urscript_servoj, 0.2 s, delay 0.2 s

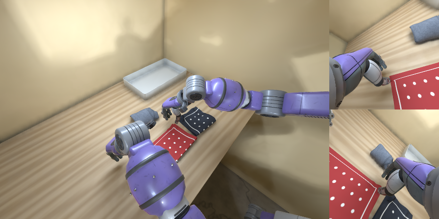R joints 74 16 -43 75 25 -81 35, 624 -89 68, -14 -1 -99, 99 1 -14, 34, tips 15 22 124, 21 72 125, 4 72 125, -13 72 122. L joints 74 13 -28 65 18 -80 26, 659 162 68, -14 -2 -99, -98 -12 14, 32, tips 15 -23 125, 21 -70 125, 4 -70 125, -12 -71 121. Torso joints 441. Base. Camera 398 293 596, 40 -56 -72, -81 -59 2
servoj([1.2963, 0.2719, -0.7590, 1.3154, 0.4412, -1.4167, 0.6091]) # right
rq_move(164) # right
set_thumb([0.015, 0.022, 0.124]) # right
set_index([0.021, 0.072, 0.125]) # right
set_middle([0.004, 0.072, 0.125]) # right
set_ring([-0.013, 0.072, 0.122]) # right
servoj([1.2873, 0.2282, -0.4949, 1.1374, 0.3124, -1.3913, 0.4515]) # left
rq_move(171) # left
set_thumb([0.015, -0.023, 0.125]) # left
set_index([0.021, -0.070, 0.125]) # left
set_middle([0.004, -0.070, 0.125]) # left
set_ring([-0.012, -0.071, 0.121]) # left
set_torso([0.441])
set_base([0.000, 0.000, 0.0000])

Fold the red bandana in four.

servoj([1.1046, 0.5138, -0.7209, 1.7114, 0.3904, -1.4156, 0.7375]) # right
rq_move(123) # right
set_thumb([0.015, 0.014, 0.124]) # right
set_index([0.021, 0.079, 0.125]) # right
set_middle([0.004, 0.080, 0.125]) # right
set_ring([-0.013, 0.080, 0.122]) # right
servoj([1.2139, 0.3043, -0.4902, 1.2714, 0.4665, -1.3635, 0.2165]) # left
rq_move(175) # left
set_thumb([0.015, -0.024, 0.125]) # left
set_index([0.021, -0.069, 0.125]) # left
set_ring([-0.012, -0.070, 0.121]) # left
set_base([0.000, 0.000, -0.0002])
